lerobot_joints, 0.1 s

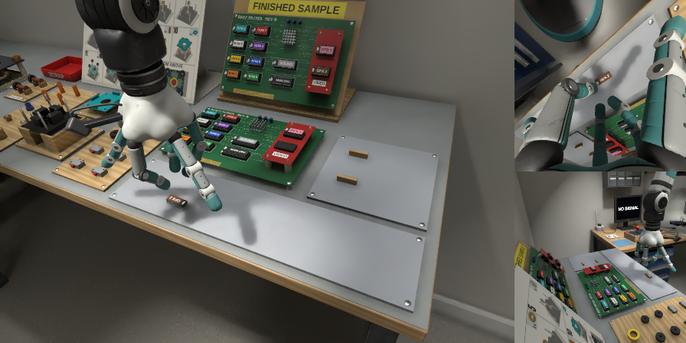R joints -23 33 128 0 19 6, 426 153 72, 0 0 -100, 96 30 0, 26, tips 0 -21 147, 109 -35 133, 12 17 146, -12 17 146, -113 -37 129. Torso joints 807. Camera 269 -257 406, 48 60 -64, 74 -67 -7
{"j1.pos": -22.7, "j2.pos": 32.9, "j3.pos": 127.9, "j4.pos": -0.2, "j5.pos": 19.1, "j6.pos": 5.7, "grip.pos": 16, "thumb_x.pos": 0.0, "thumb_y.pos": -20.7, "thumb_z.pos": 146.8, "index_x.pos": 109.3, "index_y.pos": -35.1, "index_z.pos": 132.6, "middle_x.pos": 12.2, "middle_y.pos": 16.7, "middle_z.pos": 146.3, "ring_x.pos": -12.5, "ring_y.pos": 17.1, "ring_z.pos": 146.3, "little_x.pos": -112.9, "little_y.pos": -36.5, "little_z.pos": 129.0, "t1.pos": 806.5}

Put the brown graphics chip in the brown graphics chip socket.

{"j1.pos": -23.0, "j2.pos": 34.2, "j3.pos": 127.4, "j4.pos": -0.2, "j5.pos": 18.2, "j6.pos": 6.0, "grip.pos": 16, "thumb_x.pos": 0.0, "thumb_y.pos": -20.3, "thumb_z.pos": 146.6, "index_x.pos": 112.5, "index_y.pos": -36.0, "index_z.pos": 129.3, "middle_x.pos": 12.2, "middle_y.pos": 16.6, "middle_z.pos": 146.2, "ring_x.pos": -12.0, "ring_y.pos": 16.4, "ring_z.pos": 146.2, "little_x.pos": -113.2, "little_y.pos": -36.5, "little_z.pos": 129.5, "t1.pos": 806.5}
